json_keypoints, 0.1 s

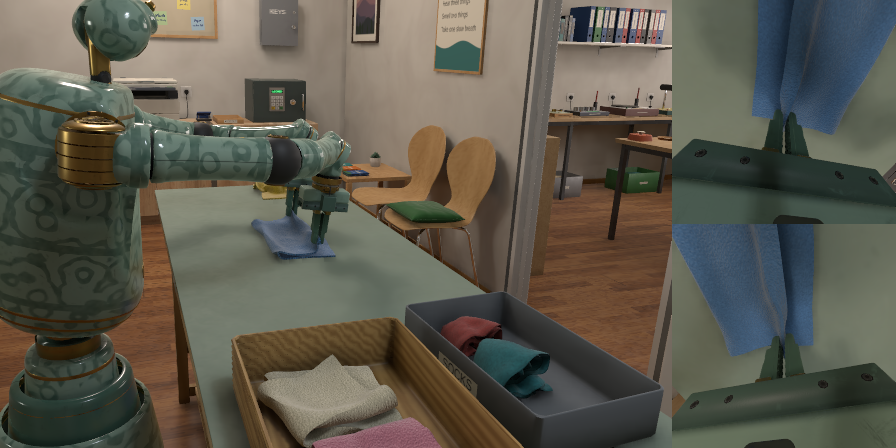R 557 34 42, -13 2 -99, 99 0 -13, 5. L 559 285 42, -12 0 -99, -99 -1 12, 6. Base. Camera 148 -1268 469, 32 91 -28, 95 -32 2
{"right": {"points": [572.5, 31.2, 161.0, 543.9, 34.1, 43.8, 569.2, 34.1, 40.4]}, "left": {"points": [574.0, 284.7, 161.1, 546.4, 285.1, 43.6, 571.7, 285.3, 40.4]}, "base": [0.0, 0.0, 0.000]}

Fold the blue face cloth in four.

{"right": {"points": [574.0, 31.4, 158.7, 544.8, 34.2, 41.6, 571.2, 34.2, 38.1]}, "left": {"points": [575.7, 284.4, 158.2, 547.4, 284.9, 40.9, 574.1, 285.0, 37.5]}}
